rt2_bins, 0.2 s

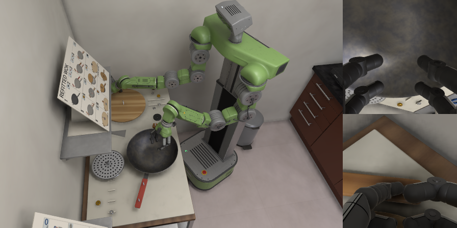R 543 -612 38, 25 -68 -69, -94 -34 -1, 0, tips 1 -3 148, 18 11 108, -18 11 108, -18 -11 108. L 546 52 157, 39 4 -92, -11 99 0, 39, tips 18 27 147, 18 -28 147, -18 -27 146, -18 27 147. Base. Camera 924 671 1327, -38 -50 -78, -82 58 2

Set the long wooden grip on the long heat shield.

0 123 129 129 127 128 123 255 128 128 128 128 128 128 128 128 128 128 128 128 128 128 128 128 128 128 176 128 128 128 128 128 128 128 128 128 128 128 128 128 128 128
